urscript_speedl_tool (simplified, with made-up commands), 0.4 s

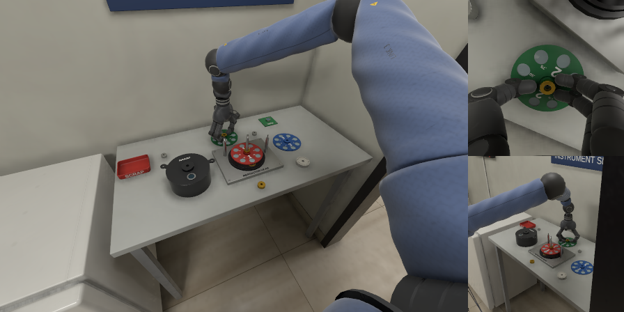R -47 563 749, 1 100 0, -62 0 -79, 30, tips 0 -28 158, 15 24 160, -15 25 160. Base. Head -13 43. Camera 570, 0 68 73, 100 0 0

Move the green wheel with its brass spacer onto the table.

speedl(in_tool([0.003, 0.002, -0.060, 0.00, 0.00, 0.00]), a=5)
rq_move(195)
set_thumb([0.000, -0.005, 0.000])
set_index([0.000, 0.010, 0.002])
set_middle([0.000, 0.008, 0.000])
set_base([0.000, 0.000, 0.000])
set_head([0.00, 0.00])
